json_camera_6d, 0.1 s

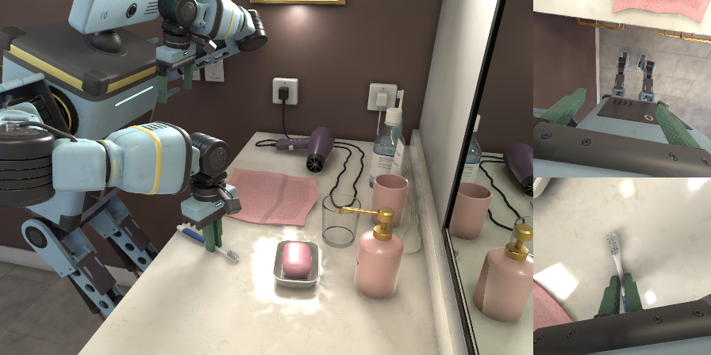R -112 140 832, 1 89 46, -61 37 -70, 9. L -240 -228 1036, -15 82 55, -36 47 -80, 110. Camera 522, -1 -89 -46
{"right": {"position": [-0.112, 0.140, 0.832], "rotation": [0.791, 0.275, -0.546, -0.611, 0.372, -0.699], "gripper": 0.009}, "left": {"position": [-0.240, -0.228, 1.036], "rotation": [0.920, 0.323, -0.223, -0.361, 0.475, -0.803], "gripper": 0.110}}

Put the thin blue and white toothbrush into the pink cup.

{"right": {"position": [-0.106, 0.146, 0.836], "rotation": [0.797, 0.272, -0.540, -0.604, 0.374, -0.703], "gripper": 0.000}, "left": {"position": [-0.238, -0.228, 1.035], "rotation": [0.920, 0.324, -0.222, -0.361, 0.475, -0.802], "gripper": 0.110}}
